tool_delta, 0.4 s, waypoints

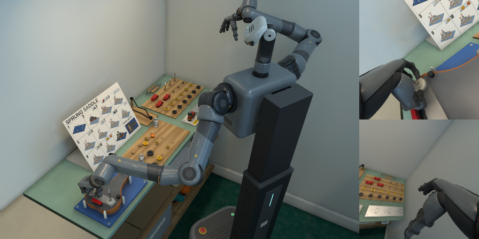R 299 787 1777, 0 100 0, -54 0 84, 96, tips 17 -13 122, 29 106 123, 6 107 125, -18 107 121. L -349 1221 1006, 1 100 0, 86 -1 -51, 16, tips 18 -24 108, 26 -67 109, 6 -45 64, -14 -43 57. Base. Camera 1287, 2 62 79, 100 -3 0

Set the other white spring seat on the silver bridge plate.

L500500500500500500504t500503500i500497500m500500500r500500500 B500500500
